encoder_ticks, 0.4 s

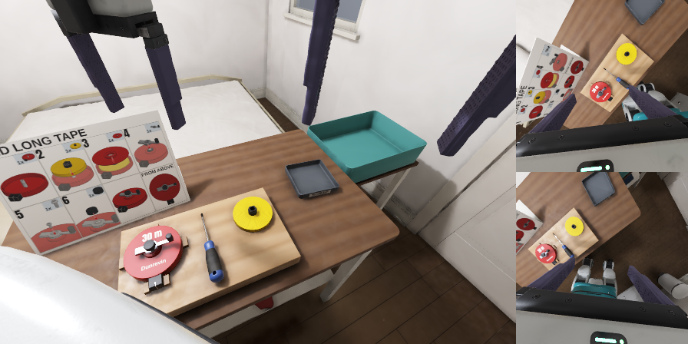R joints 139 10 -100 81 -43 97 -111, 373 -6 1231, 0 0 -100, 0 -100 0, 128. L joints -11 127 31 105 130 -94 31, 369 339 1173, 0 0 -100, 0 -100 0, 128. Torso joints 384. Base. Head 23 45. Camera 145 32 1355, 65 28 -71, 40 -92 0
3626,2165,906,2970,1563,3156,790,128,1918,3498,2406,3246,3524,976,2403,128,384,0,0,2048,2313,2561

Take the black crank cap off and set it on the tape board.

3627,2163,907,2969,1563,3156,791,128,1923,3494,2404,3250,3522,975,2404,128,384,-2,0,2123,2313,2561
